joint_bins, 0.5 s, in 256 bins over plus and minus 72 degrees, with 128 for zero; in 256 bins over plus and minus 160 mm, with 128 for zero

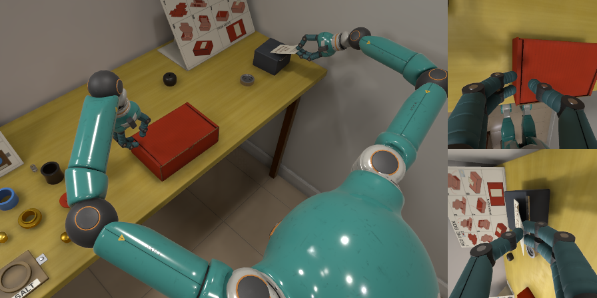R joints 124 113 -107 80 -42 32 -39, 608 -598 122, 82 13 -56, -55 -9 -83, 0, tips 0 -6 145, 12 7 146, -12 7 146. L joints 121 56 -65 72 -77 94 -41, 617 126 139, 7 -24 -97, 3 -97 24, 16, tips 0 17 145, 12 -16 147, -12 -16 146. Torso joints 365. Base. Camera 10 410 883, 43 -46 -78, -68 -73 5

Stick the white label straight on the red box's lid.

130 135 147 160 77 132 188 0 128 128 128 128 128 128 128 128 128 128 128 128 128 128 128 128 32 128 128 128 128 128 128 128 128 128 128 128 128 128
